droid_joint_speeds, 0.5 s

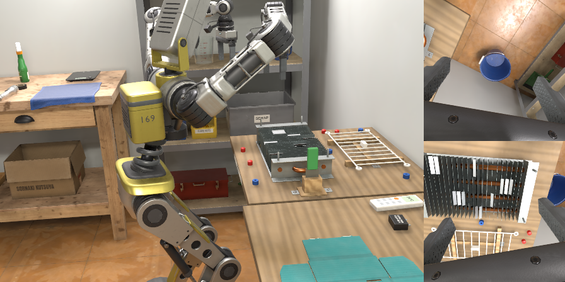R joints 131 17 -100 84 -51 97 -114, 403 -35 300, 0 0 -100, 0 100 0, 110. L joints -14 130 37 104 132 -96 34, 358 296 299, 0 0 -100, 0 100 0, 110. Torso joints 322. Base. Camera -332 -1433 654, 31 88 -36, 94 -35 -5

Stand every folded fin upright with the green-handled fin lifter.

[0.00, 0.00, 0.00, 0.00, 0.00, 0.00, 0.00, 0.00, 0.00, 0.00, 0.00, 0.00, 0.00, 0.00, 0.00, 0.00, 0.000, 0.113, -0.012, -0.435]
